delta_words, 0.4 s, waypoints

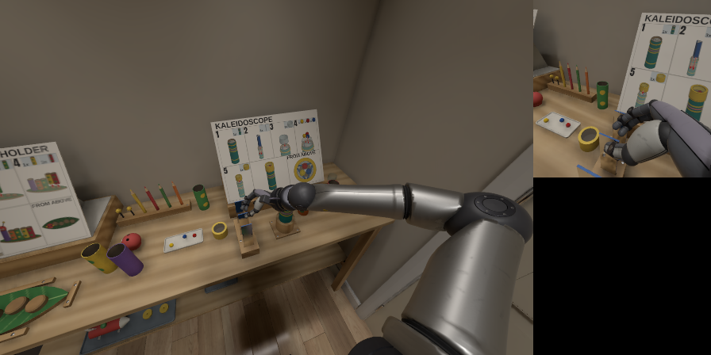R -64 432 360, -65 73 -20, -30 0 95, 18, tips 13 24 105, 20 55 105, 5 55 105, -9 34 55. Base. Head -19 39. Camera 579, 0 64 77, 100 0 0

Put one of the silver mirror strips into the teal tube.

R left 7 down 11 near 2 tipaway 0 close 1t500500500i500500500m500500500r500500500 B500500500
